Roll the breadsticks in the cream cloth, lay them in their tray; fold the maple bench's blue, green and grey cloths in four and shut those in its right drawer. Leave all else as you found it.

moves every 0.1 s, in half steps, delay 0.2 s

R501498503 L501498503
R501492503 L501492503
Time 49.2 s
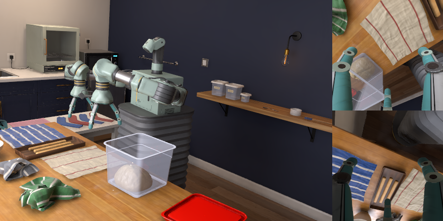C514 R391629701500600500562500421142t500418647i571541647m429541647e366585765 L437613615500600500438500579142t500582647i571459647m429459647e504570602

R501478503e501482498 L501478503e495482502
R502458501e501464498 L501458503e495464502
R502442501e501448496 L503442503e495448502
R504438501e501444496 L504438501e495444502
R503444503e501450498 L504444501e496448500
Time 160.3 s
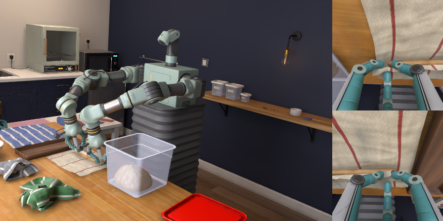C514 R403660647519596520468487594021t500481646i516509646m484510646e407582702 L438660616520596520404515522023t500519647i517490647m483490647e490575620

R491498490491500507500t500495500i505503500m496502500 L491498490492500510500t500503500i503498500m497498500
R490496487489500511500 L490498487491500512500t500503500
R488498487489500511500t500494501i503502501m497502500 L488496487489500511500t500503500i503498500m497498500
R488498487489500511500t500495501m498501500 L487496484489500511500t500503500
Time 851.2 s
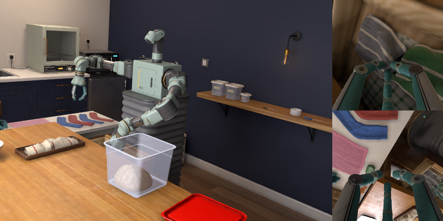C514 R362634802492599490571499429026t500478647i519511646m482510646e378581878 L437691708464587534591526531017t500517647i514492646m486492647e511603658

hold
Lt500503500i502498500m497498500
L504496501
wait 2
L505492498
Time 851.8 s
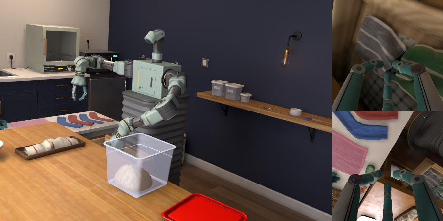C514 R362634802492599490571499429026t500478647i519511646m482510646e378581878 L437691708464587534591526531025t500521647i517490646m482490646e511603658

L506488496498500499500
L509482493497500497500t500501500i501500500
L512480492495500496500
L512478492495500496500
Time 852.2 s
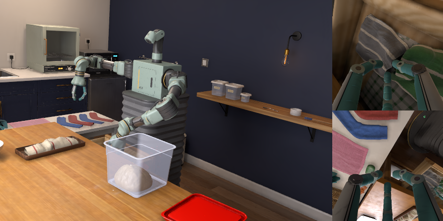C514 R362634802492599490571499429026t500478647i519511646m482510646e378581878 L437690708464587533591526531026t500521647i518489646m482489646e511602658

L512480492495500496500
L509474493493500495500
L508466497491500494500
L506458500488498493500
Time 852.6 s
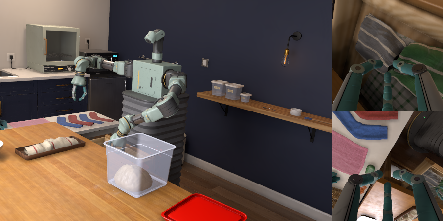C514 R362634802492599490571499429026t500478647i519511646m482510646e378581878 L439687706466589531592525530027t500522647i518489646m482489646e511598657

L505452504486498492500
L503450503485498490500
L503450503485500490500
L503450503484500492500
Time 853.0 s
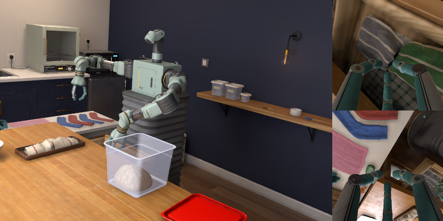C514 R362634802492599490571499429026t500478647i519511646m482510646e378581878 L439681706469592525593523529027t500522647i518489646m482489646e509592657

L503452503484500492500
L503458503488498493500
hold
hold
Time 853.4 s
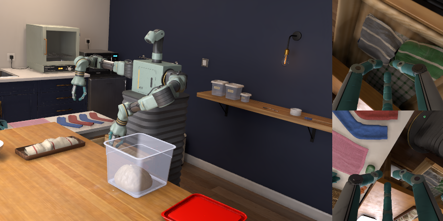C514 R362634802492599490571499429026t500478647i519511646m482510646e378581878 L440673706474595517594521528027t500522647i518489646m482489646e504584658

L504494500498500499500
hold
hold
B499500500
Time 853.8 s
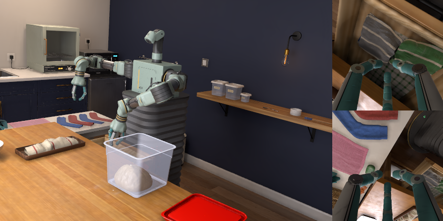C514 R362634802492599490571499429026t500478647i519511646m482510646e377581878 L440671706476596514594520528027t500522647i518489646m482489646e503582658

B492500500
B479500499
L507496505 B463500498
B451500497
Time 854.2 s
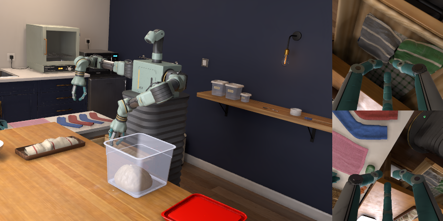C514 R363635803492599490571499429026t500478647i519511646m482510646e380581881 L441671707476596515594519528027t500522647i518489646m482489646e505582660

B443501497
B440501497
B442500497
B450500497
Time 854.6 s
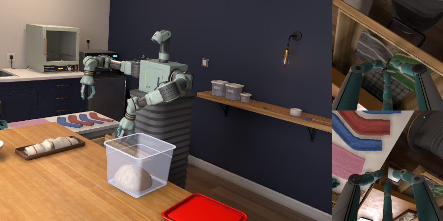C514 R379634821491599489570498429026t500478647i519511646m482510646e398581898 L456670724476596514594520527027t500522647i518489646m482489646e520582676

B461500498
B474500499
hold
hold
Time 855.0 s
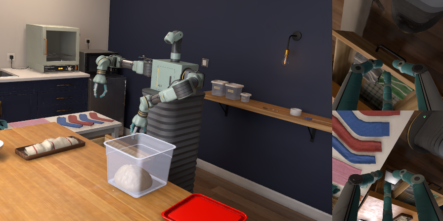C514 R393634835491599489570498428026t500478647i519511646m482510646e410581910 L470671738476596514594520526027t500522647i519489646m482489646e532582689

hold
hold
hold
hold
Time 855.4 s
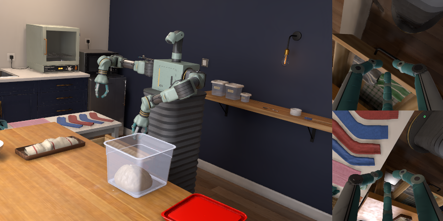C514 R393635835492599490570499428026t500478647i519511646m482510646e410581910 L469671738476596515595519526027t500522647i519489646m482489646e532582689

hold
hold
hold
hold
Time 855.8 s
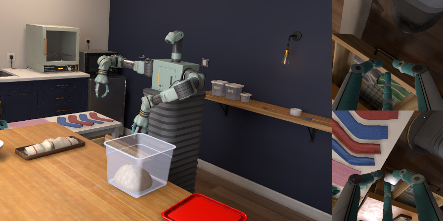C514 R394634836491599489570499428026t500478647i519511646m482510646e411581911 L470671739476596514594520526027t500522647i519489646m482489646e532582689

hold
hold
hold
L510502496495494502500t500498499i498501499m502501499
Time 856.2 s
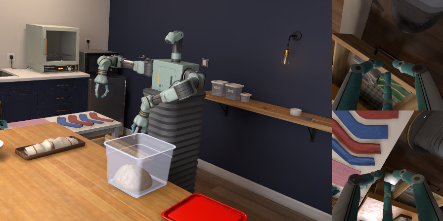C514 R394635835492599490570499428026t500478647i519511646m482510646e410581911 L470671738476596515594520526027t500522647i519489646m482489646e532582689

L517506490490490503500t500493498i492504497m508505497
L527510485485482505500t500498499i498501499m502501499
L533512481480478507500t500491497i489506495m511506495
L539516477476474512500t500500501i501500502m499500502
